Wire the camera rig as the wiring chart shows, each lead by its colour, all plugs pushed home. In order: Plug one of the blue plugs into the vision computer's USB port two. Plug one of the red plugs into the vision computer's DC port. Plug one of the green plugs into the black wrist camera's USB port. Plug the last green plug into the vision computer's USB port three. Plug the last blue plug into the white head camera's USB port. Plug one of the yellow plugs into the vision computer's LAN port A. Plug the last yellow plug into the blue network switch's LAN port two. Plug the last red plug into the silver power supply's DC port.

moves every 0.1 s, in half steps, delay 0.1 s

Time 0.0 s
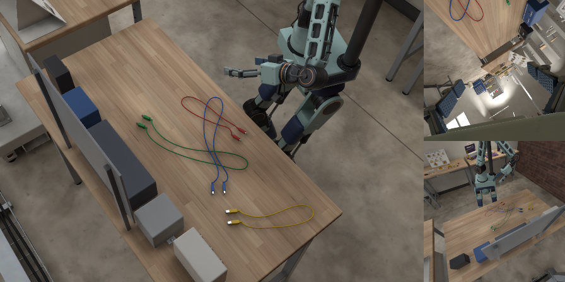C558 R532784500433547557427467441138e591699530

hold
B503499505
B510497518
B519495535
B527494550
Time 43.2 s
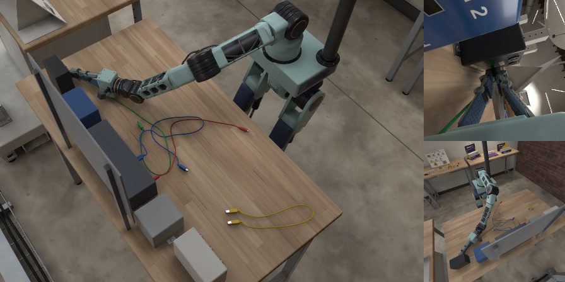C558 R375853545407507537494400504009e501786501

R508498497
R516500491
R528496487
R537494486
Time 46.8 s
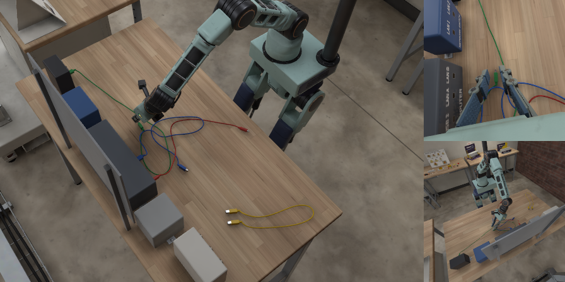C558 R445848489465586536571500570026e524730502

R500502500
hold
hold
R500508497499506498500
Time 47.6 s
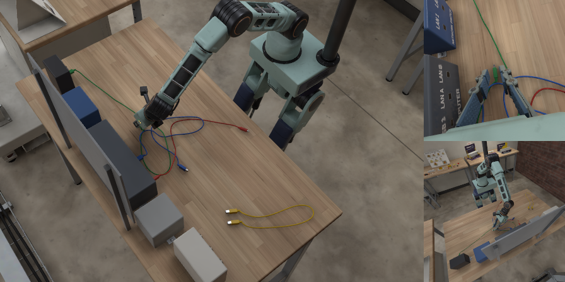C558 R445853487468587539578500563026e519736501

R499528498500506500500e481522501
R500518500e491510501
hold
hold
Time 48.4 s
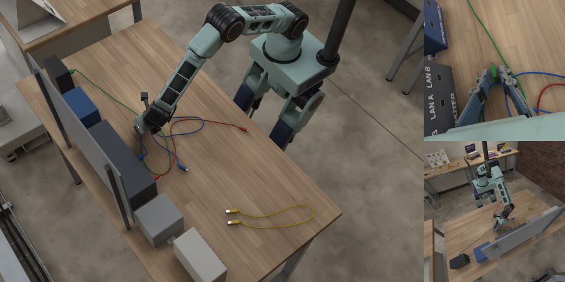C558 R445858487470587540581500559014e516739501

hold
hold
hold
hold
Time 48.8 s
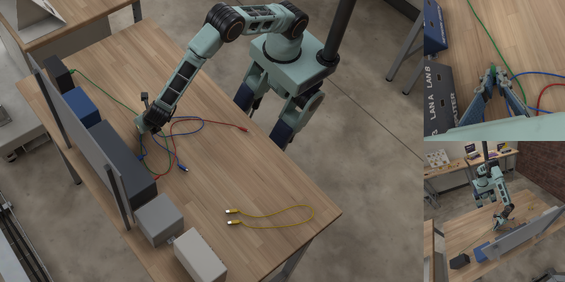C558 R445858487470587540581500559009e516739501

R501478494496496501500
R503456490491488504500
R505454489480476507500
R508468487471466511500
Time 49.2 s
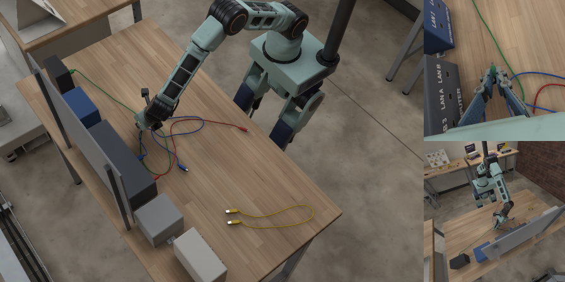C558 R446851485464588530574507566009e520730506

R508476487467462512500
R507480485465462510500
R506486484464460511500
R507492485461460511500
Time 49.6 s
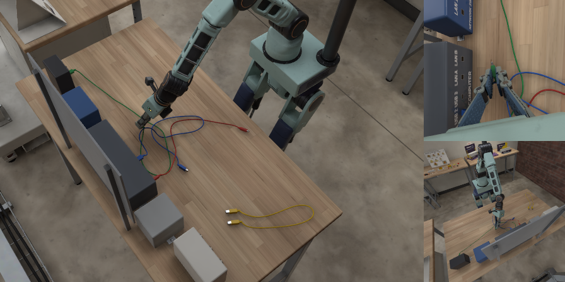C558 R447847483452587495551533580009e528717515

R511494485461462508500e539498465
R509494481461462508500e511512470
R503496483460464509500
R498498487459464508500
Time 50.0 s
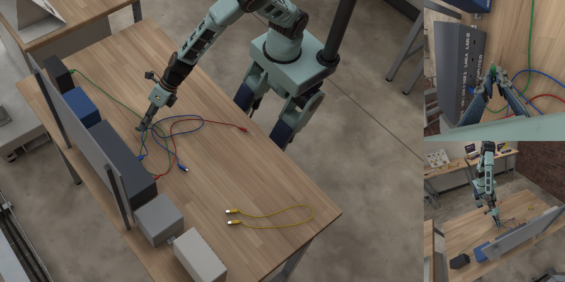C558 R449845479453577456525559576009e530719510

R499500486457464506500
R500502483456464504500
R499502481457464502500
R497504482457464499500
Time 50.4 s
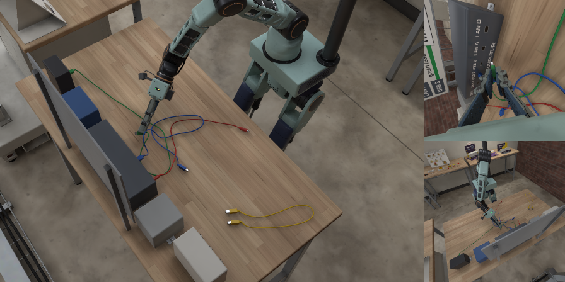C558 R448845476466556424505581558009e513729516

R497506482456464497500
R495508479455466496500
R492510476455466493500
R490512475460466492500
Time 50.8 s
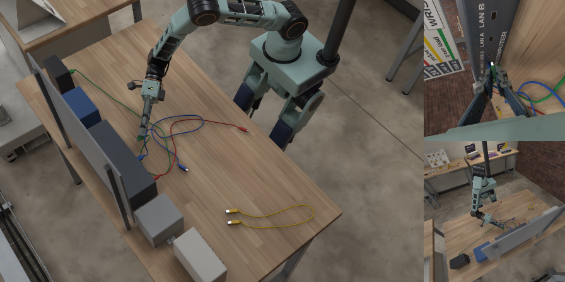C558 R447846472491528405496596529009e496751525

R486512478465468493500
R484512477470472492500
R478510476481484494500
R475508476490494497500
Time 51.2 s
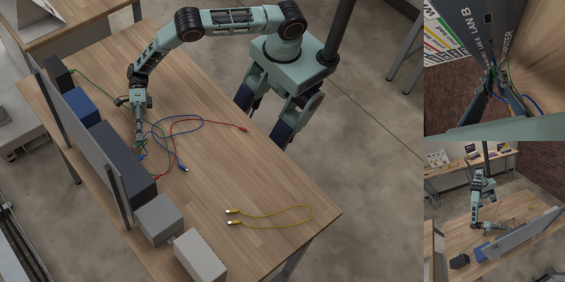C558 R443849467512507401498600507009e488774531

R483502483
hold
hold
R500500500500500500500
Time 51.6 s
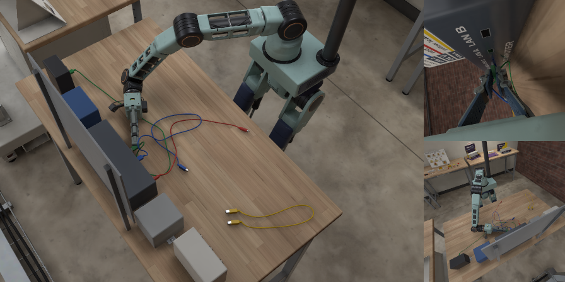C558 R441849465513505401499600505009e487777532

hold
hold
R496504498
R494508495
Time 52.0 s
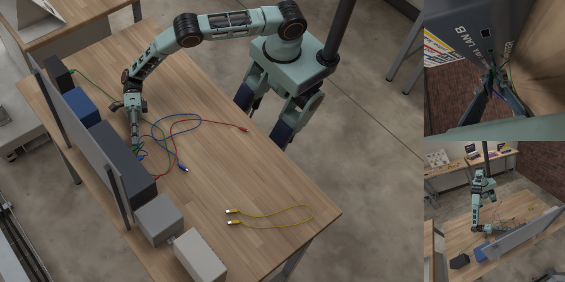C558 R441850465513505401499600505009e487778532

R493506493
R491502491
R487500489
R485500486
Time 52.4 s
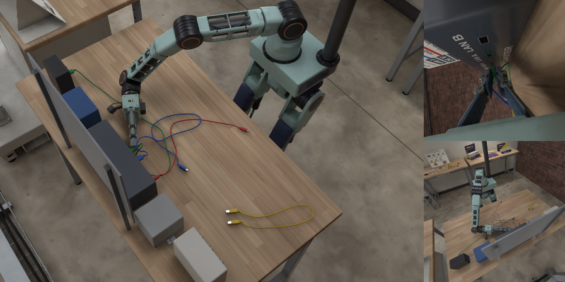C558 R439850464514505401499600505009e487780532

R486500488
hold
hold
R486500488
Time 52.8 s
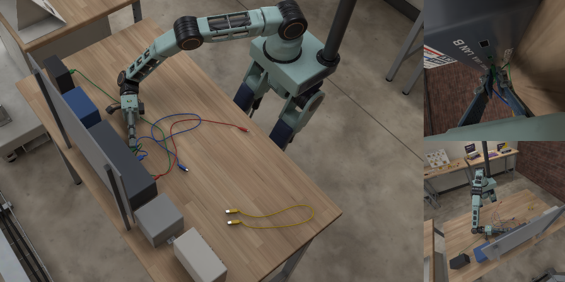C558 R439850464515505401499600505009e487782532

R485500486
hold
R489500488
hold
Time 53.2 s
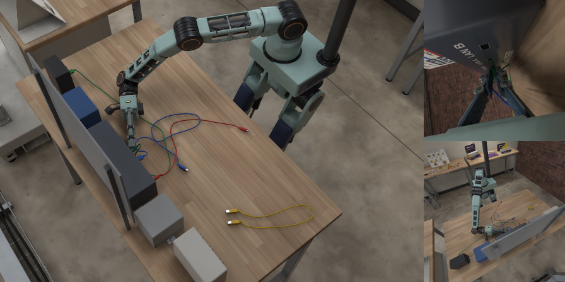C558 R438850463515505401499600505009e487782532

hold
R488500487
R484500484
hold
hold
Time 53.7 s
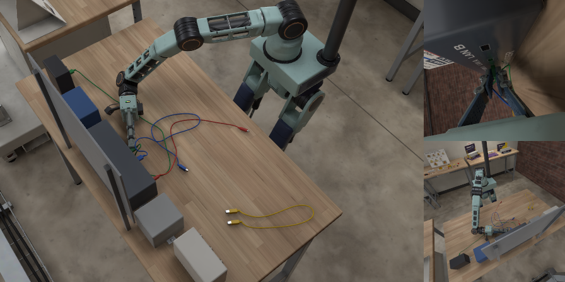C558 R438850463515505401499600505009e487783532

R493500490e502492489
R499500496
R500500497
R502500499
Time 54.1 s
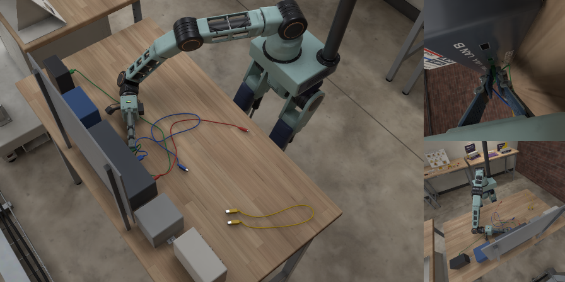C558 R438850463513505401499600505009e487781531

hold
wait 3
R503500500
hold
hold
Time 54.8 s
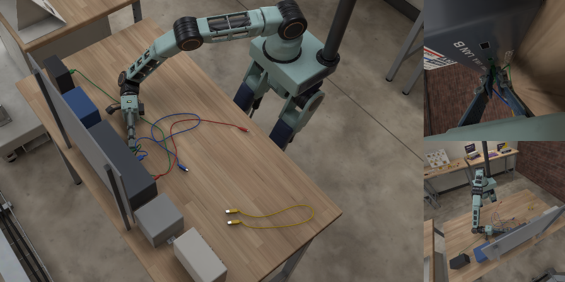C558 R438850463513505401499600505009e487781531

hold
R503500500500498500517
hold
hold
R500500500
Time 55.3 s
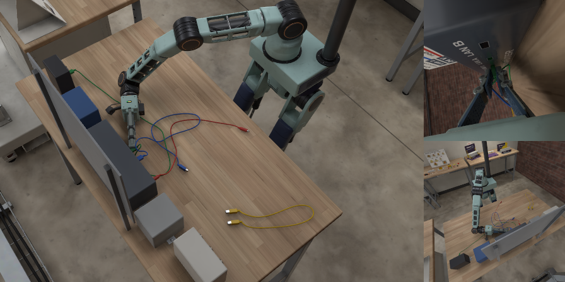C558 R439850463513505401499600505020e487781531

hold
hold
R499500506
R498500514
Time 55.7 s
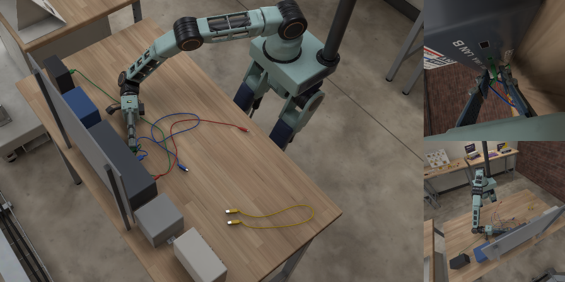C558 R439850463513505401499600505026e487781531

R496498525
R494494536
R495492534
R497496517
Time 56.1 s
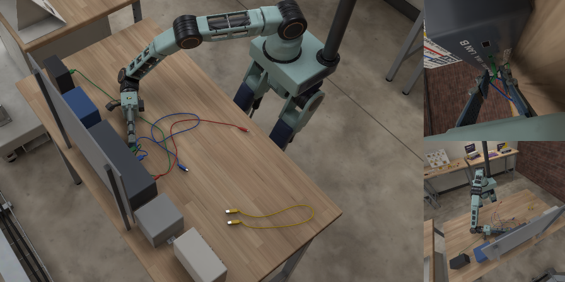C558 R438850469513505401498600505026e486780535

hold
hold
R507484507504500509500
R517470513511502522500
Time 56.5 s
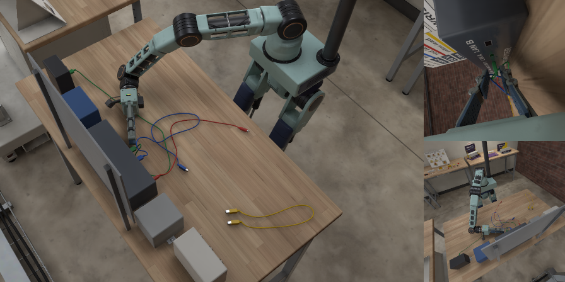C558 R438849470513505401498600505026e487777535

R524464510516500536500e521408470
R532470504520496542500e531406458
R533476498523494545500
R535478494525492548500
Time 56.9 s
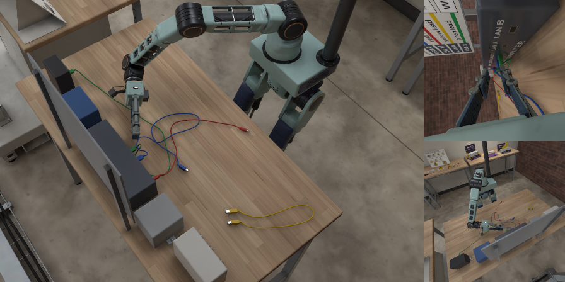C558 R443842472509521403471594518026e493757527

R535486490526488546500
R533490488527484545500
R532492487528482542500
R531490485528480542500
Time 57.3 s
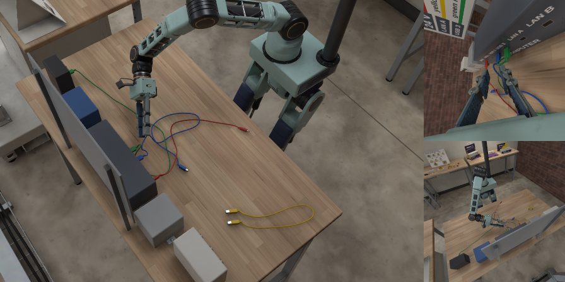C558 R451839470506542410439573530026e503741519

R531492485526476540500e557450456
R530494483527472537500
R530498481527470535500
R530496481525466534500
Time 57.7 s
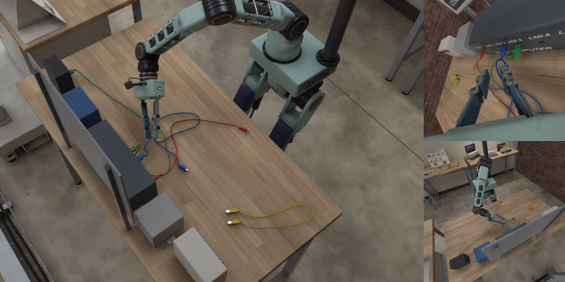C558 R458838466506561421416545528026e515731510

R530496481522464531500
R528498480523462528500
R529500479521458526500
R531500478518456524500
